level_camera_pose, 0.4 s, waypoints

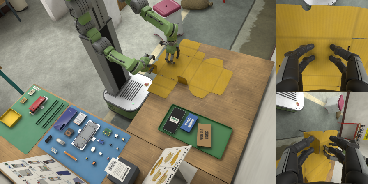R -100 1040 976, 31 67 68, 27 -74 61, 40, tips 18 -28 147, 18 28 146, -18 28 146, -18 -31 147. L 52 1110 1051, 1 100 -1, 54 1 84, 40, tips 18 28 146, 18 -28 147, -18 -28 147, -18 28 146. Base. Camera 1128, -14 80 58, 98 17 0
R475760494531567568527426561040t500500500i500500500m500500500r500500500 L513777513501600499554501584040t500500500i500500500m500500500r500500500 B500500500

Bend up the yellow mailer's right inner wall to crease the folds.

R469765476553567552548426547040r500503499 L513779513501600500554500584047i500494502r500501501
